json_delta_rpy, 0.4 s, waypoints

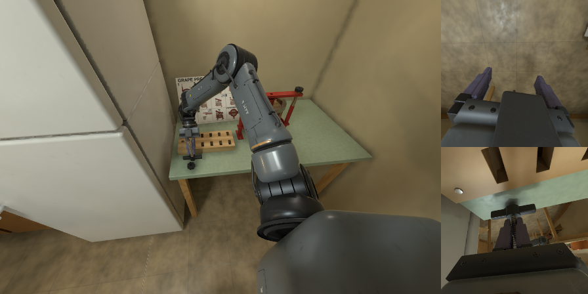R 351 -564 819, -10 59 -80, -99 -15 2, 13. L 350 160 612, 0 0 -100, 0 -100 0, 94. Base. Head -85 46. Camera 166 -80 1371, 5 -69 -72, -100 -8 0

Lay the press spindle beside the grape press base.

{"right": {"position": {"x": -41.9, "y": 21.4, "z": 19.0}, "rotation": {"roll": -11.7, "pitch": 8.7, "yaw": -5.8}, "grip": 0.00}, "left": {"position": {"x": 0.3, "y": -0.4, "z": -0.1}}, "head": {"pan": 0.2, "tilt": 0.0}}
